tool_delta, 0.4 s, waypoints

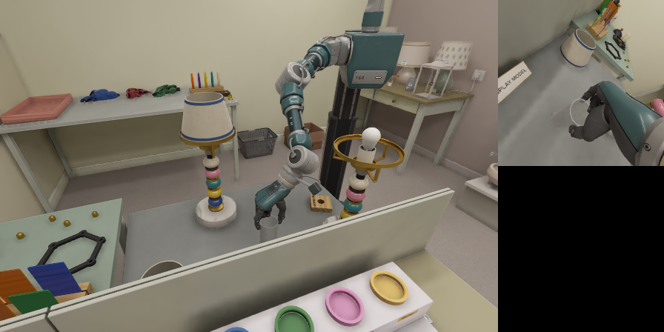R 55 542 552, 0 100 0, -94 0 -34, 35, tips 15 13 124, 15 81 126, 6 44 72, -10 40 64, -21 39 58. Base. Camera 659, -1 52 86, 100 1 0

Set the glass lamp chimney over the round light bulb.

R502494471500500498484t500516498i501485498m500500496r500500496l501501497 B500500500
